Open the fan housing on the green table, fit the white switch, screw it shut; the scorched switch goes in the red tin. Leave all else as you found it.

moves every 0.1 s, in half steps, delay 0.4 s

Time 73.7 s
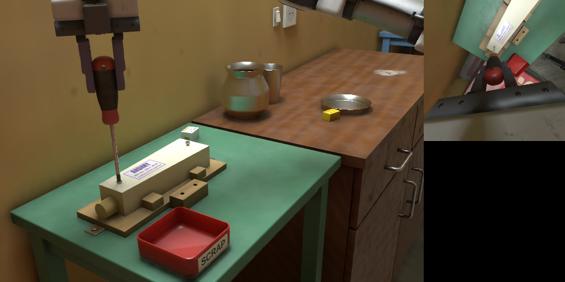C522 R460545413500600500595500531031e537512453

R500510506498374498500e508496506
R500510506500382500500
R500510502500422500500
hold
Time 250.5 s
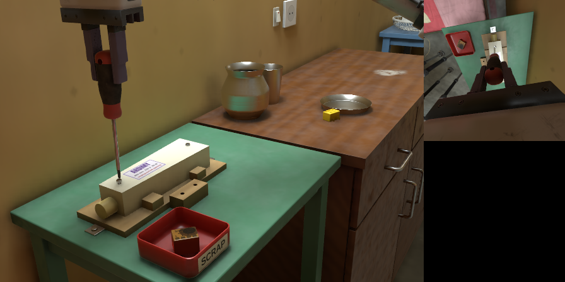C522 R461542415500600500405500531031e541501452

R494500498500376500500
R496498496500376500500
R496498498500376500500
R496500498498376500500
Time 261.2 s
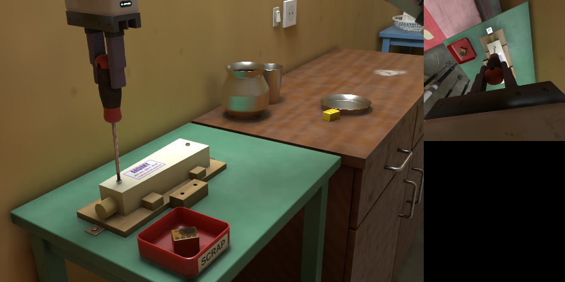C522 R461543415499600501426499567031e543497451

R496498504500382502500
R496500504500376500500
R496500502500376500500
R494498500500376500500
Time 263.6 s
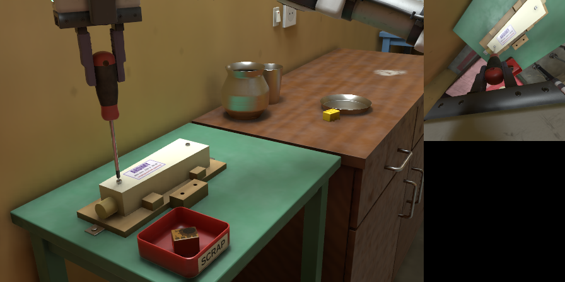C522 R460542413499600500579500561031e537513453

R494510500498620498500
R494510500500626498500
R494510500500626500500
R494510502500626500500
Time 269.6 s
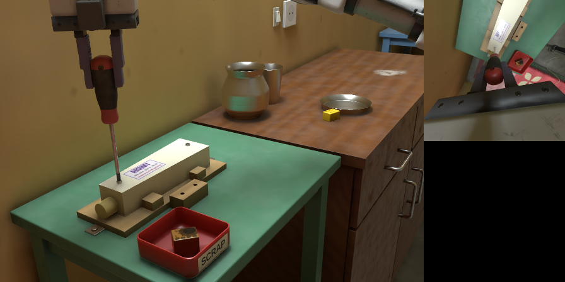C522 R459543414500600501599500484031e538508452

R500510504500626500500
R502510504498628500500
R502510504500628500500
R502510502500626500500
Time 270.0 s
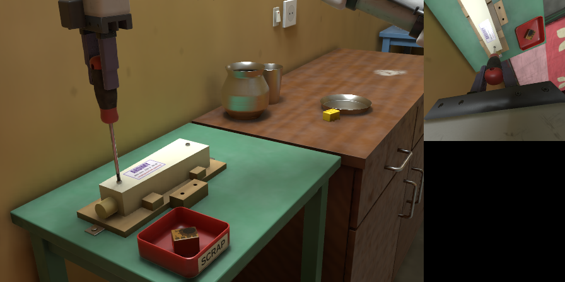C522 R459543414500600500551500414031e538507452

R504510502500626498500
R504510502500626498500
R504510500500626500500
R504510498500628500500e506492502
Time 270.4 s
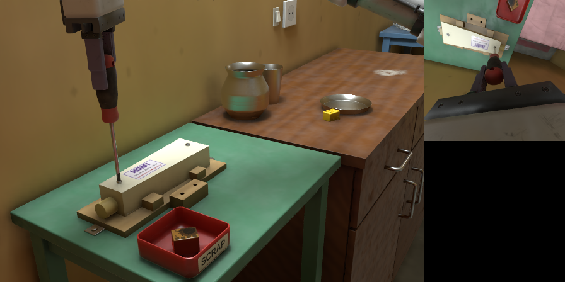C522 R459543415499600500477500403031e539505452

R504510498498628498500e500508506
R504510498498626498500e500510508
R504510496498626500500e502500504
R504510494500618498500
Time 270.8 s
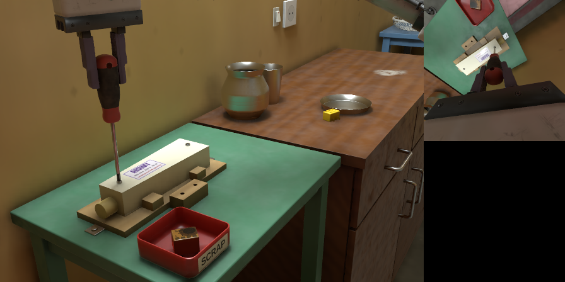C522 R460543416499600500411500454031e541501452

R502508496500578498500
R500508498498534498500
hold
hold
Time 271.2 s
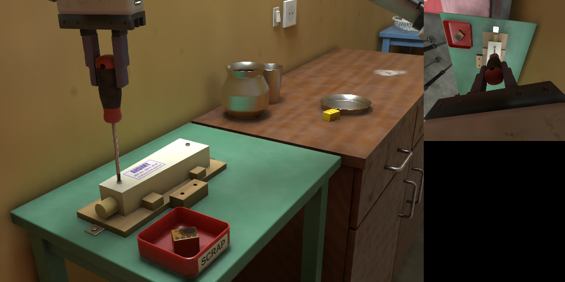C522 R461544415499600500412499548031e542500453

R500498498
R500490498500494498500
R500488500500452498500
R498490502500408500500
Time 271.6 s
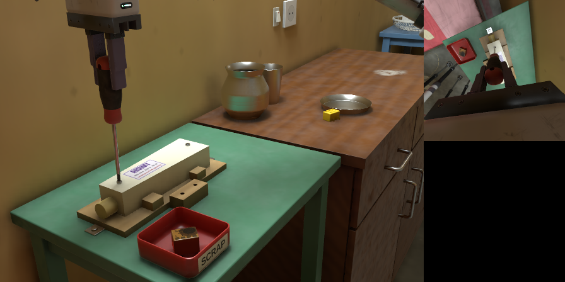C522 R461544415499600500426499567031e543499452

R496498504500382500500
R496500504500378500500
R496500504500376500500
R494500502498376500500
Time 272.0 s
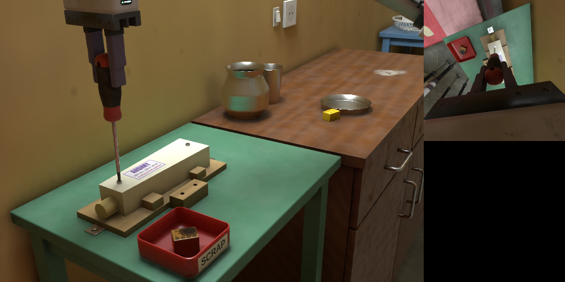C522 R461542415500600500419500558031e542499452

R494500500500376500500
R494500498500376500500
R496498496500374500500
R496500498500376500500
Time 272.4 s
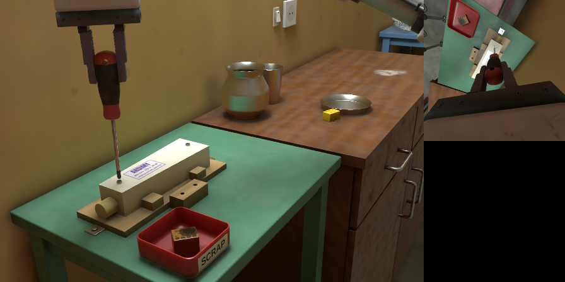C522 R460542416500600500402500478031e540503452

R496500496500376500500
R496500496500376500500
R500500494498376500500
R500500496498376500500
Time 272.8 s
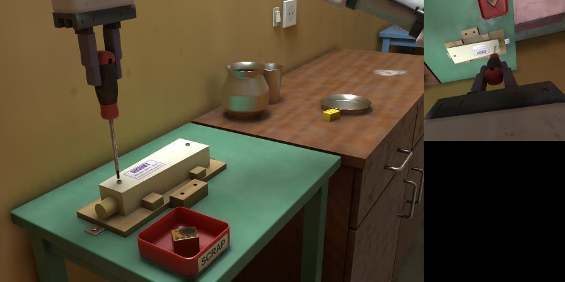C522 R459542415500600500464500407031e538507452

R502500496500376500500
R502498494500376500500
R504500494500376500500
R504500496500376500500
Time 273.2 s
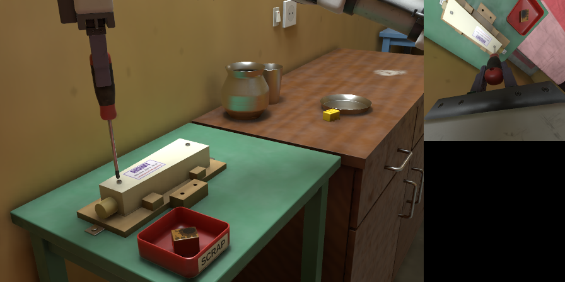C522 R459542414500600500538500407031e537509451

R504500498500374500500
R504500500500376500500
R506502500500376500500
R506504500500384500500e504494506
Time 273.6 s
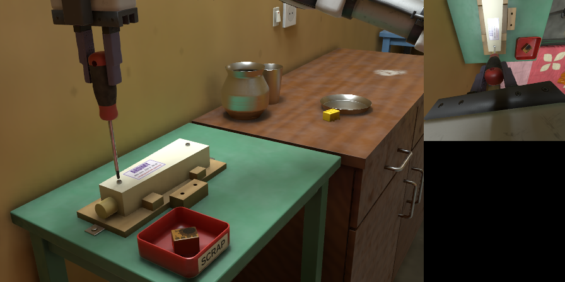C522 R459542413500600500598500479031e536511452

R504504502500424498500
R502500502500468498500
hold
hold
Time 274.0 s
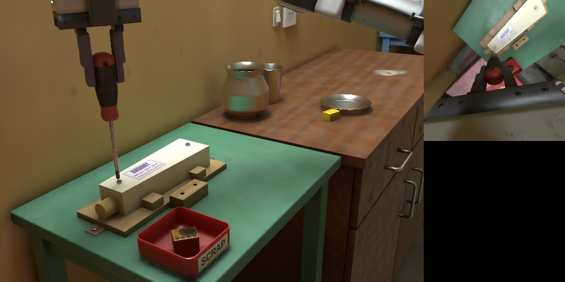C522 R460542413499600500579501561031e537513453

R498506500
R498514498500508502500
R496514498500548500500
R496508498498592500500
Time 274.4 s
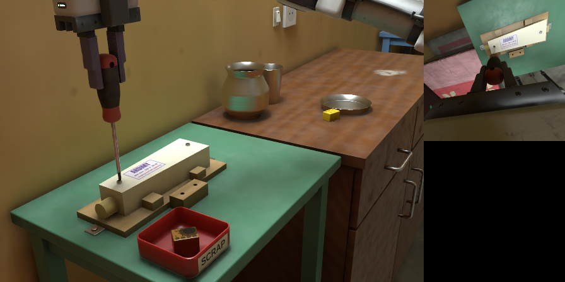C522 R461543414500600500562500578031e537512453

R494508500498618500500
R494508500498626500500
R494508500498626500500
R494508502500626500500
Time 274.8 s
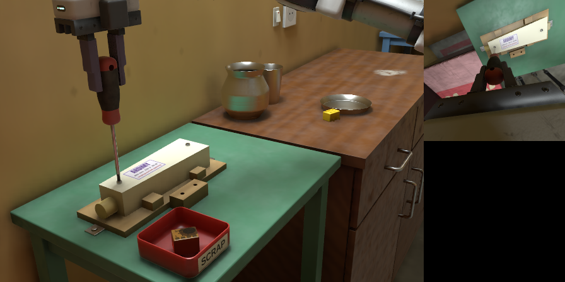C522 R460544414500600500571500570031e537512453

R496508502498626500500
R496508504498626500500
R498508504498626500500
R498508504500626500500
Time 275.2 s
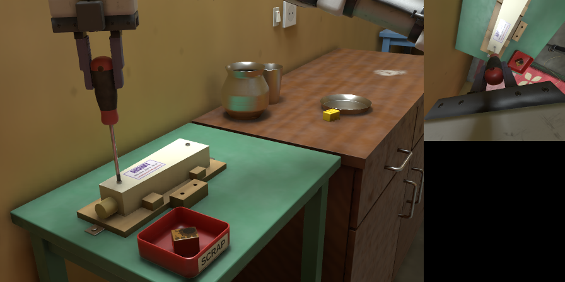C522 R459544414500600500600500494031e537510452

R500508504500626500500
R500508504500626500500
R502508504498626500500
R504508504500626500500
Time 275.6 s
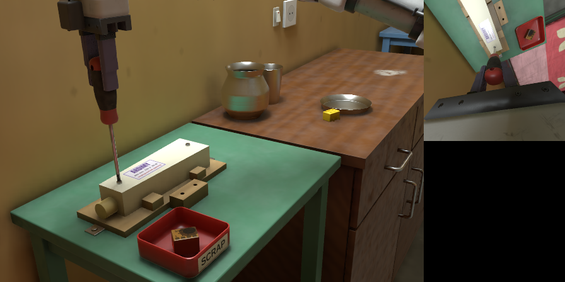C522 R459544414500600500560500420031e538507452

R504508502500626500500
R504508500500624500500
R506508500500624500500e508494506
R506508498500626500500e506498506
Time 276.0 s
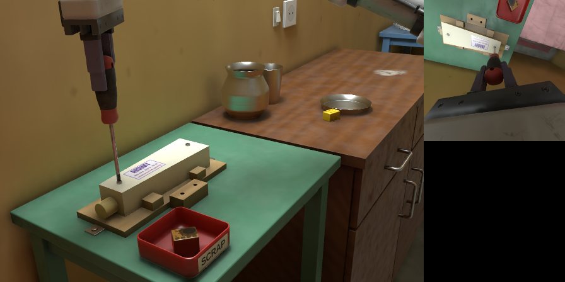C522 R459544415500600500467500406031e540504452

R504508498498626500500e504502506
R504508496498626500500e500504506
R504508496498626500500e502500504
R504508494498618498500
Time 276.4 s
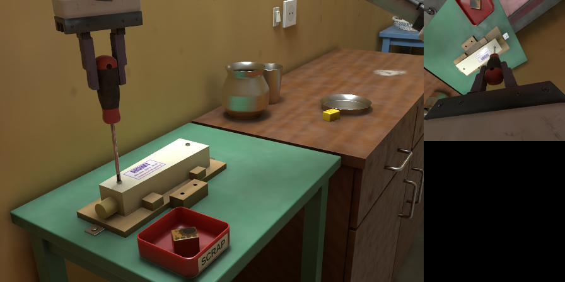C522 R460544416499600500407499464031e541501452

R502508496498578498500
hold
hold
hold
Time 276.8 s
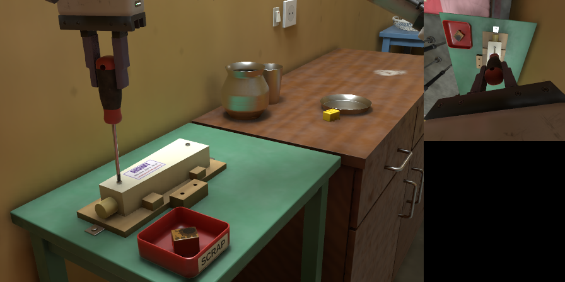C522 R461544415499600500412499548031e542500453

R500498498
R500490500498494498500
R500488500498452498500
R500492502500408500500
R496500504500382500500
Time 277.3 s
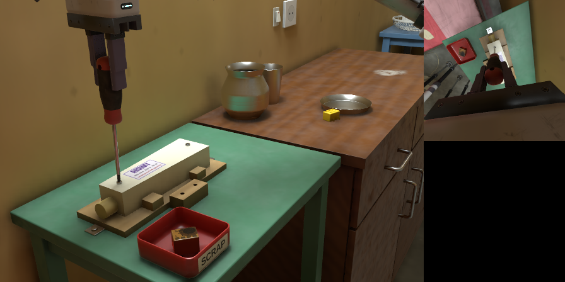C522 R461544415499600500426499567031e543499452

R494500504500378500500
R494500504500376500500
R494500502500376502500
R494500500500376502500
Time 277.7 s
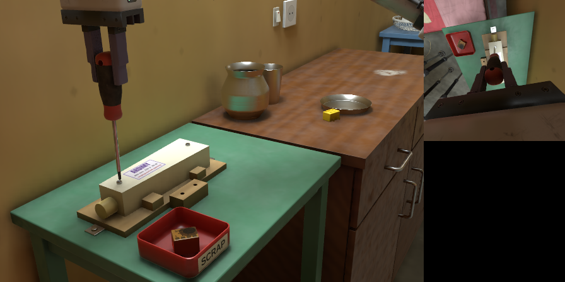C522 R461542415500600500405500531031e541502452

R496500498500376500500
R496500496500376500500
R496500498500376500500
R496500496500376500500
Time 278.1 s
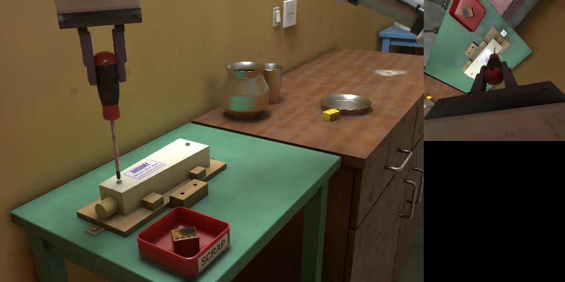C522 R460542416500600500415500448031e540505453

R496498496500376500500
R498498494500376500500
R500500496500376500500
R502502494500374500500
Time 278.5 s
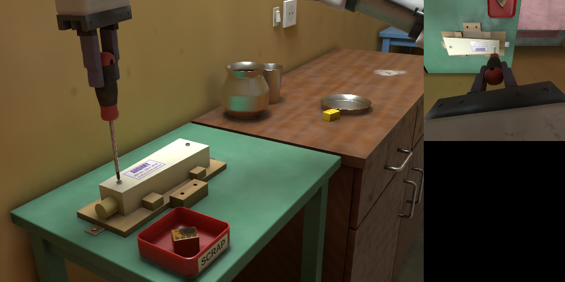C522 R459543415500600500474500404031e538508452

R502500494500374500500
R502498496500376500500
R504500496500376500500
R506500498500376500500
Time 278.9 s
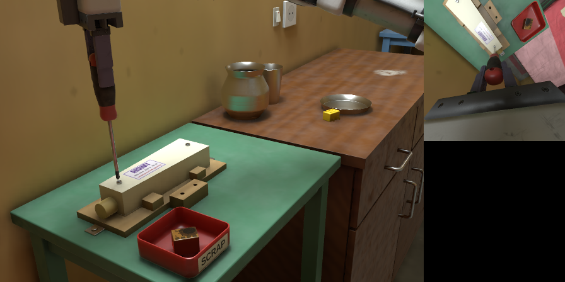C522 R459543414500600500565500424031e537510452

R506500500500376498500
R506500500500376498500e504498504
R504504500500384500500
R504504500500424500500e506494506
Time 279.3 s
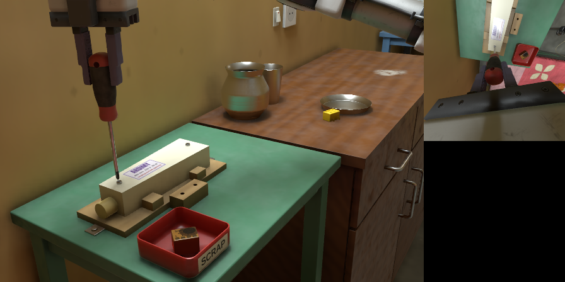C522 R459543413499600500600501502031e536512452

hold
R500498500500494500500
hold
hold
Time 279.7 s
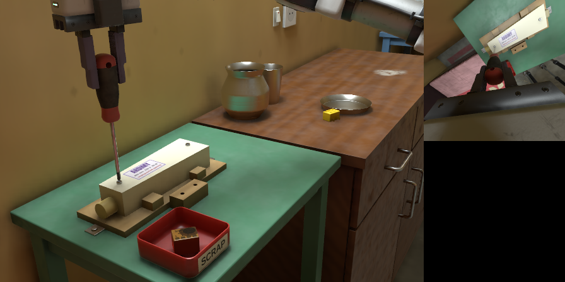C522 R460543413500600500573500569031e537512453

R500508500
R500514500500508500500
R498514500500548500500
R494508500498592500500
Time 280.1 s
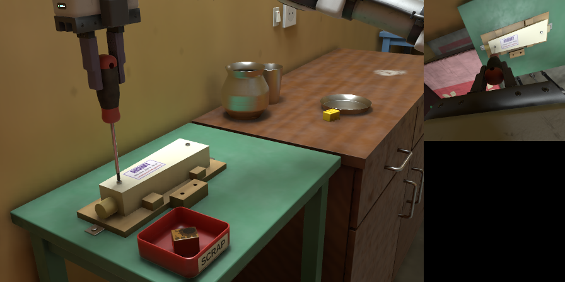C522 R461543413500600500562500578031e537512453

R492508500498618498500
R492508500500626500500
R494510500500626500500
R496510502498626500500
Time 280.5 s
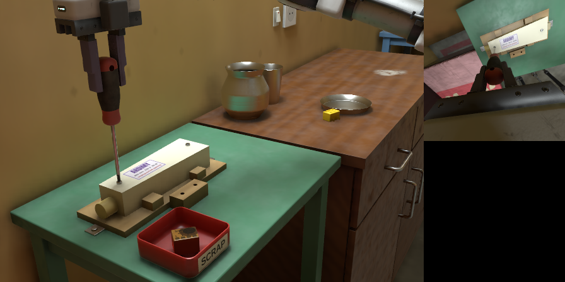C522 R461544413499600500577500564031e537511453

R496510504498626500500
R496510504498626500500
R496510504500626500500
R498510504500626500500
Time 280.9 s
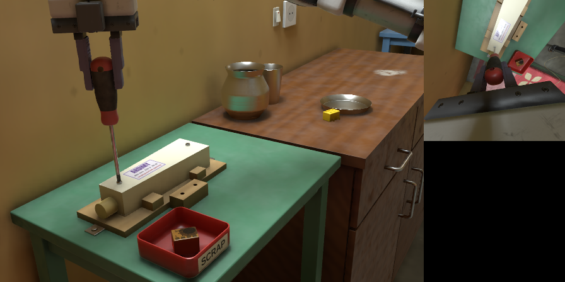C522 R459544414500600501600500494031e537510452

R500510504500626500500
R502510506498626500500
R502510504498626500500
R502510504500626500500
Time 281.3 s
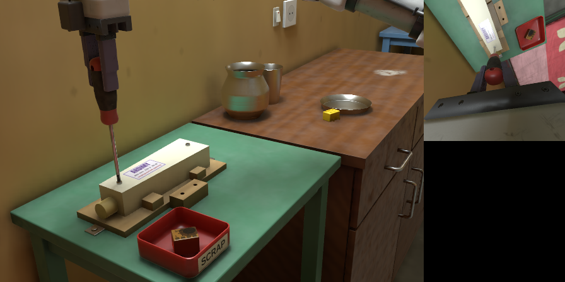C522 R459544414500600500560500420031e538507452

R504510500500626500500
R504510500500626500500
R504510500500626500500e504502506
R504510500498626500500e502506508
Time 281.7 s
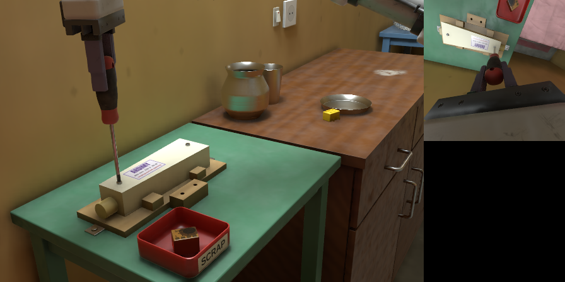C522 R459544416500600500467500406031e540503452

R504510498498626500500e504500506
R504510498498622500500e502504506
R502510496498596498500e498508504
R498502500500478500500e500496498
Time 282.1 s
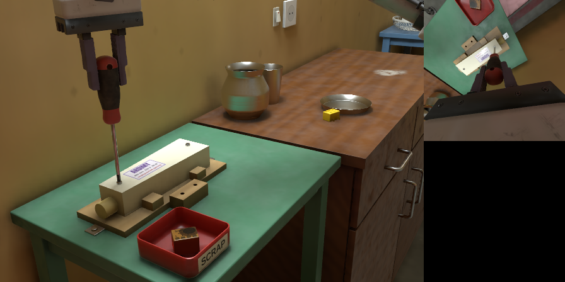C522 R460544416499600501407500464031e541502453

hold
hold
hold
hold
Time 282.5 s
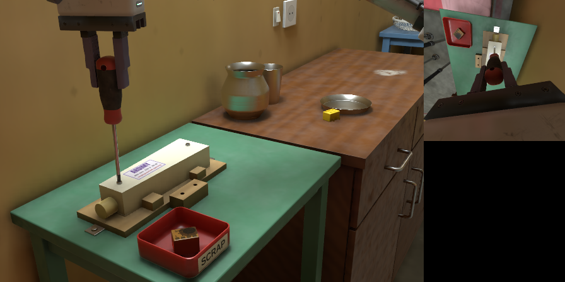C522 R461544415499600501404499529031e542502453

R498496500
R500490500
R500482500
R500474500
hold
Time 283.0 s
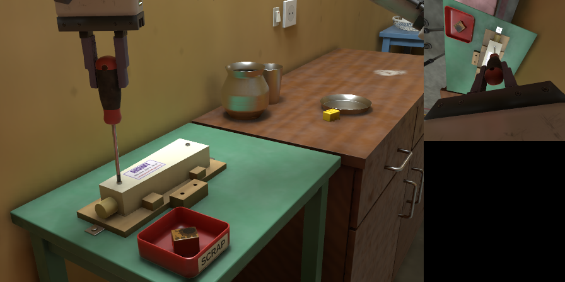C522 R461544415499600501400499506031e542501452

R500494500
hold
hold
R512490503500486498500
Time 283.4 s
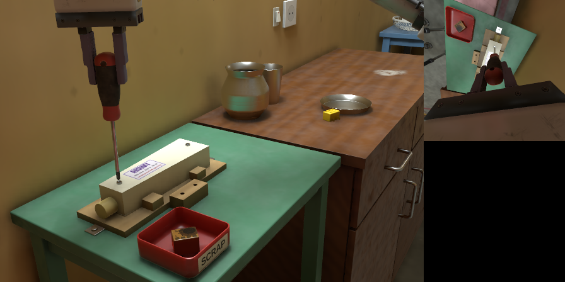C522 R461541415499600500400499506031e542500452

R524484505500466496500
R534486508500438492500
R540496508503414488500
R544504510503400488500
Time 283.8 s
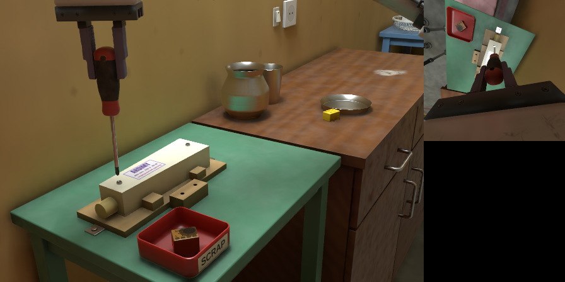C522 R461540415499600500400499505031e542499452

R548506511501398488500
R549506513501398486500
R551504513503398486500
R549506513503398488500
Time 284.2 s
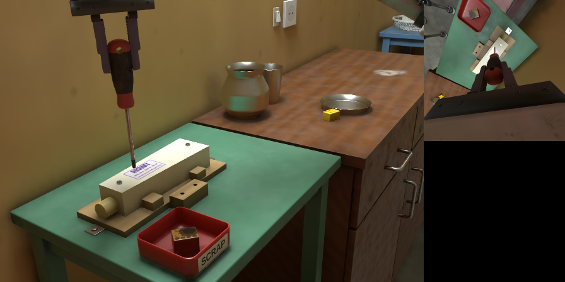C522 R468539417504600503409505458031e544500456

R550506511501398488500
R549506513499398484500
R549504513497398482500
R550504511495398478500
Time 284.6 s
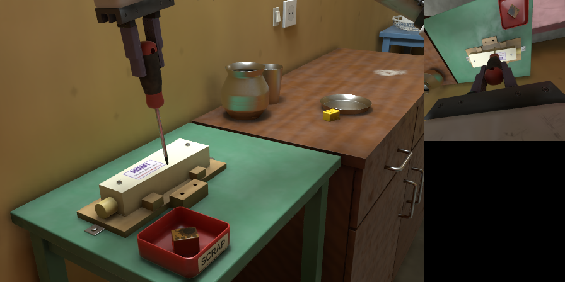C522 R478540419509599509460512409031e548501461

R550506511493400476500e519500519
R550506511491400472500e517500517
R549504513491402472500e517500517
R549504513491400472500e519498517
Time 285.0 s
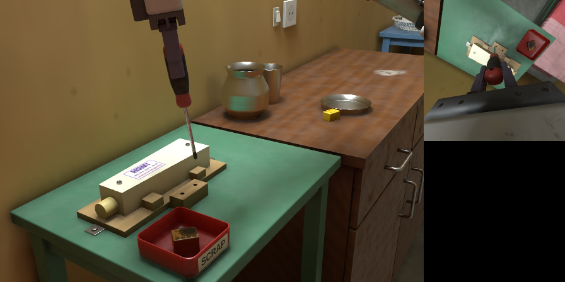C522 R488541422510598516531512406031e551504467

R549506513493400472500e523488513
R549504513493400472500e527482513
R549504513492402470500e527482513
R549504513490402469500e529484514
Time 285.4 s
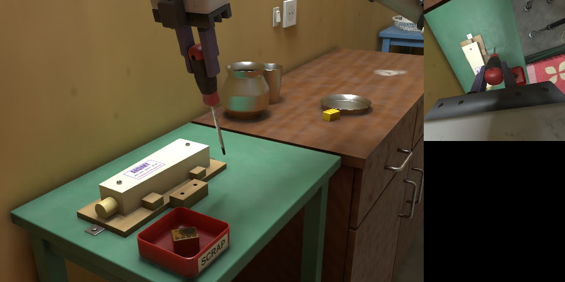C522 R498542424516597520585497448031e555504471

R550506511490404467500e529488514
R550504511486404463500e527486511
R550504511484406459500e528484509
R550504511482408457500e528480507
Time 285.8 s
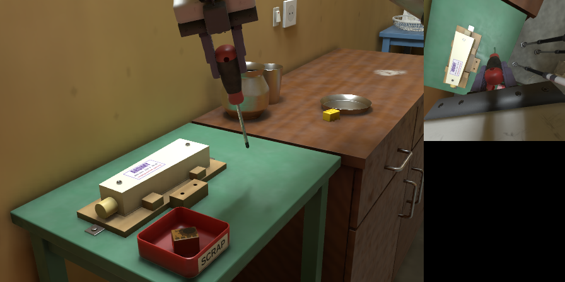C522 R507543427518594527598479507031e560501473

R551504513482408457500e528480505
R549504513482408455500e528480505
R549504513484408457500e526480501
R548506511484408457500e524482501
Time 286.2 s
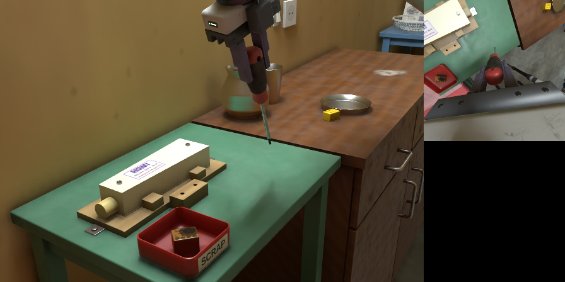C522 R517544429521592532564462567031e566498476

R546508510484408457500e522488505
R538516510484416461500e516500509
R532522510488430467500e509508511
R518518505493458480500e504508506
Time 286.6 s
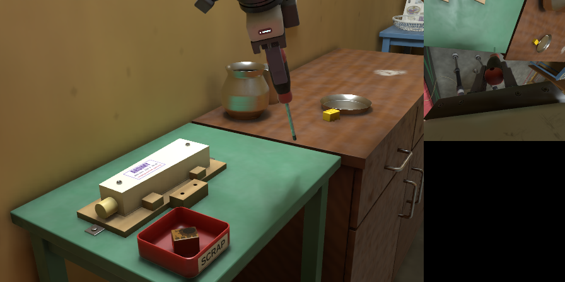C522 R528545432527588538490463592031e573494477

R508508502
R500500500498498498500
hold
hold
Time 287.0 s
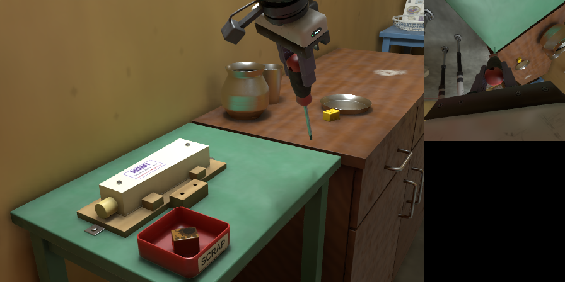C522 R536549433526586545435481574031e575494479

R504526496
R508552494
R506568494
R500564496e480522503
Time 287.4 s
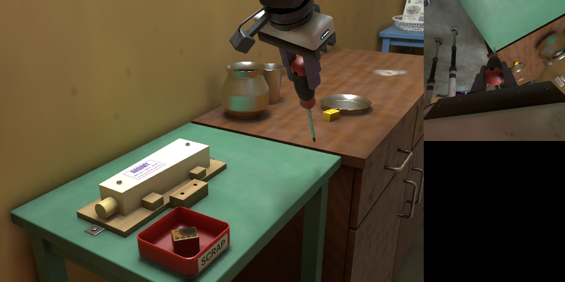C522 R536549434526586545433483572031e575495479

R487552489e472518495
R473536481498500502500e467514488
R463530474496500504500
R461536474492500506500
